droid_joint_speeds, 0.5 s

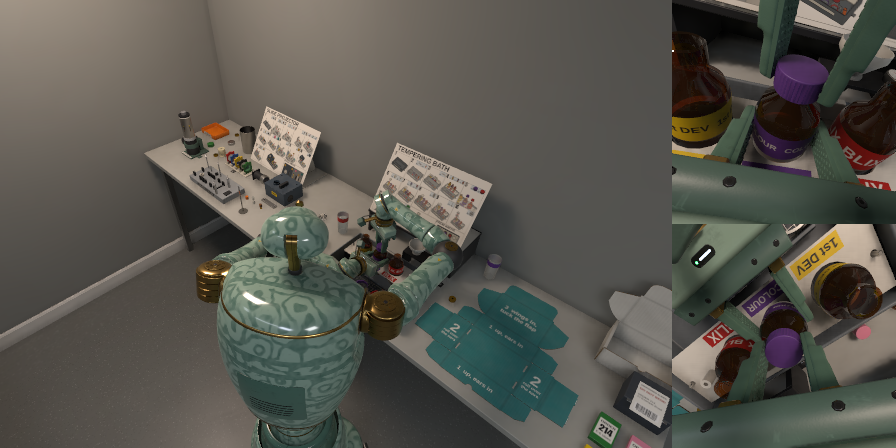R joints 99 35 -84 91 -130 116 70, 549 -177 943, 0 0 -100, 80 59 0, 34. L joints 81 -1 -102 91 18 -74 -68, 545 -175 884, 80 -48 -35, -51 -86 0, 54. Torso joints 255. Base. Camera -565 -272 2008, 73 18 -65, 24 -97 0

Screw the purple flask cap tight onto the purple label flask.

[0.04, 0.02, -0.05, 0.02, 0.06, -0.07, -0.39, 0.78, 0.02, 0.00, -0.01, 0.00, 0.01, 0.03, -0.02, 0.60, 0.000, 0.000, 0.000, 0.000]
